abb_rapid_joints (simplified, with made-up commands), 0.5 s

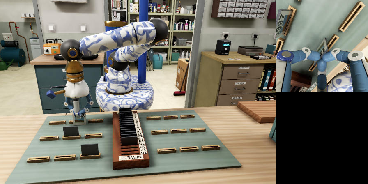R joints -34 59 -90 116 59 77 101, 399 -173 53, -6 0 -100, -100 -2 6, 4, tips 0 -13 133, 8 5 133, -7 4 134. Torso joints 509. Base. Camera 1072 -52 414, -92 15 -37, 15 99 2
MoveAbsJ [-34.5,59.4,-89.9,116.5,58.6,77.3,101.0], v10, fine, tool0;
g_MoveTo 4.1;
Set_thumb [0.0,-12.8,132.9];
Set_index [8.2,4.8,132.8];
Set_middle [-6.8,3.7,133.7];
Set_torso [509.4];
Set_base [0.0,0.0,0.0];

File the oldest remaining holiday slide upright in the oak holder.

MoveAbsJ [-41.9,52.1,-92.6,109.3,50.2,78.4,82.2], v150, fine, tool0;
g_MoveTo 0.0;
Set_thumb [0.0,-3.8,127.9];
Set_index [-2.8,-1.2,125.8];
Set_middle [1.2,-0.3,125.8];
Set_torso [508.4];
